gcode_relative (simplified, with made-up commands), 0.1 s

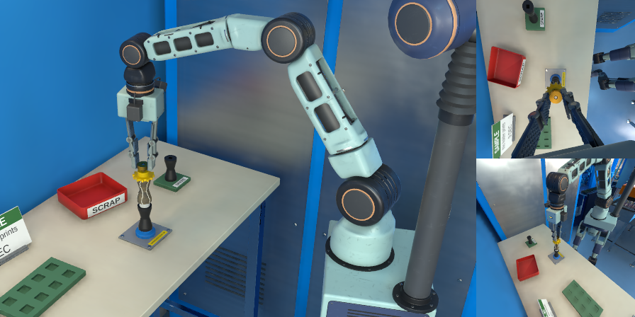R 561 -149 1072, 0 0 -100, -100 6 0, 27. Base. Camera 132 1187 1865, 13 -86 -49, -99 -17 4

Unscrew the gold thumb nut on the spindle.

G91 G1 X0.0 Y0.0 Z0.0 A0.1 B-0.1 C11.5 S22.4
